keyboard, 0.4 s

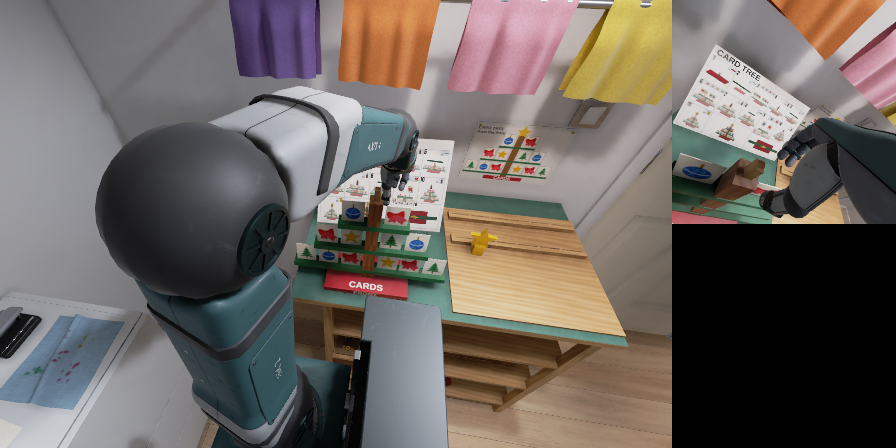R 126 462 529, 0 100 0, 49 0 87, 46, tips 15 16 124, 21 77 126, 4 77 126. Base. Head -80 47. Camera 1650, 0 73 68, 100 0 0

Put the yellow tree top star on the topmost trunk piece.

B -76 0 -0.1
